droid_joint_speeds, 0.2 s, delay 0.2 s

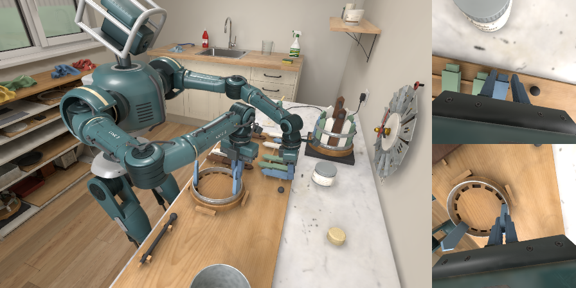R joints 88 26 -82 91 88 -98 -11, 479 -83 998, 0 -1 -100, 97 -23 0, 7. L joints 88 10 -102 45 92 -72 37, 647 106 909, 17 0 -98, 0 -100 0, 31. Torso joints 402. Base. Camera 637 -705 1501, -30 80 -53, 93 36 2

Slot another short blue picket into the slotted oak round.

[-0.03, 0.00, -0.01, -0.01, -0.03, 0.03, -0.01, 1.00, -0.04, -0.02, 0.00, -0.03, -0.02, 0.03, -0.01, 0.72, 0.000, 0.000, 0.000, 0.00]
